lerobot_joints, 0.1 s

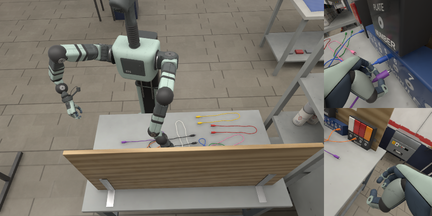R joints 129 18 -44 120 -67 -1 -40, 404 -290 154, -11 41 -91, 97 26 0, 10, tips 14 24 91, 15 55 92, 5 37 63, -9 34 56. L joints 103 9 13 86 51 10 105, 552 358 33, 54 6 -84, 25 -96 9, 2, tips 16 -29 90, 15 -50 92, 5 -39 52, -9 -37 47. Torso joints 828. Base. Camera 1008 412 1247, -57 -16 -81, -23 97 -3
{"right_j1.pos": 128.6, "right_j2.pos": 17.7, "right_j3.pos": -44.0, "right_j4.pos": 120.3, "right_j5.pos": -67.5, "right_j6.pos": -1.0, "right_j7.pos": -39.7, "right_grip.pos": 12, "right_thumb_x.pos": 14.4, "right_thumb_y.pos": 23.5, "right_thumb_z.pos": 90.8, "right_index_x.pos": 14.8, "right_index_y.pos": 55.1, "right_index_z.pos": 91.7, "right_middle_x.pos": 5.3, "right_middle_y.pos": 36.6, "right_middle_z.pos": 62.6, "right_ring_x.pos": -8.5, "right_ring_y.pos": 33.9, "right_ring_z.pos": 55.9, "left_j1.pos": 102.8, "left_j2.pos": 8.6, "left_j3.pos": 13.3, "left_j4.pos": 86.3, "left_j5.pos": 50.8, "left_j6.pos": 10.0, "left_j7.pos": 105.2, "left_grip.pos": 3, "left_thumb_x.pos": 15.5, "left_thumb_y.pos": -29.1, "left_thumb_z.pos": 89.8, "left_index_x.pos": 15.1, "left_index_y.pos": -49.8, "left_index_z.pos": 91.5, "left_middle_x.pos": 5.4, "left_middle_y.pos": -38.5, "left_middle_z.pos": 51.9, "left_ring_x.pos": -8.6, "left_ring_y.pos": -36.9, "left_ring_z.pos": 46.6, "t1.pos": 828.4, "forward.pos": 0.0, "left.pos": 0.0, "turn_left.pos": 0.0}

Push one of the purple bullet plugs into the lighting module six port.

{"right_j1.pos": 128.7, "right_j2.pos": 17.7, "right_j3.pos": -44.0, "right_j4.pos": 120.4, "right_j5.pos": -67.5, "right_j6.pos": -1.0, "right_j7.pos": -39.8, "right_grip.pos": 12, "right_thumb_x.pos": 14.4, "right_thumb_y.pos": 22.9, "right_thumb_z.pos": 90.4, "right_index_x.pos": 14.8, "right_index_y.pos": 55.3, "right_index_z.pos": 91.8, "right_middle_x.pos": 5.3, "right_middle_y.pos": 36.4, "right_middle_z.pos": 63.1, "right_ring_x.pos": -8.5, "right_ring_y.pos": 33.8, "right_ring_z.pos": 56.3, "left_j1.pos": 102.1, "left_j2.pos": 8.6, "left_j3.pos": 12.8, "left_j4.pos": 83.6, "left_j5.pos": 49.8, "left_j6.pos": 8.9, "left_j7.pos": 103.2, "left_grip.pos": 0, "left_thumb_x.pos": 16.2, "left_thumb_y.pos": -37.6, "left_thumb_z.pos": 85.7, "left_index_x.pos": 16.2, "left_index_y.pos": -41.5, "left_index_z.pos": 87.2, "left_middle_x.pos": 5.4, "left_middle_y.pos": -38.6, "left_middle_z.pos": 51.8, "left_ring_x.pos": -8.6, "left_ring_y.pos": -37.0, "left_ring_z.pos": 46.6, "t1.pos": 828.4, "forward.pos": 0.0, "left.pos": 0.0, "turn_left.pos": 0.0}
